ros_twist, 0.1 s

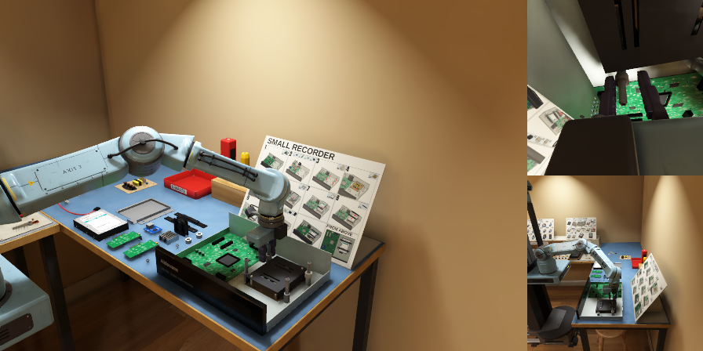R 665 -334 45, 1 0 -100, -100 1 -1, 29. Base. Camera -118 -935 656, 72 58 -37, 63 -78 2

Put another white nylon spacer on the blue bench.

twist: {linear: {x: 0.000, y: 0.000, z: 0.000}, angular: {x: 0.00, y: 0.00, z: 0.00}}
gripper: {position: 0.000}
cmd_vel: {linear: {x: 0.000, y: 0.000}, angular: {z: 0.00}}
